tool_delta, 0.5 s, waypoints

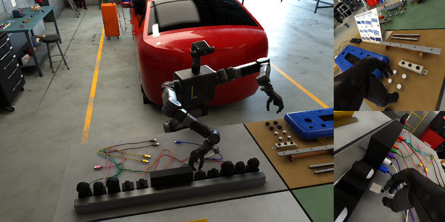R 144 1138 1100, 1 99 -13, -99 -2 -16, 15, tips 15 33 125, 24 63 125, 6 62 125, -10 40 66, -21 39 60. L 691 971 1458, -6 99 -12, -89 0 45, 44, tips 15 -17 125, 23 -76 126, 7 -76 125, -10 -40 66, -21 -39 59. Base. Camera 1191, -2 55 84, 100 3 0

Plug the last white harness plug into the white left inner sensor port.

R502504502500500500485t499509500i500490500m500489500r500500500l500500500 L500500500500500500501t500501500i500500500m500500500r500500500l500500500 B500500500
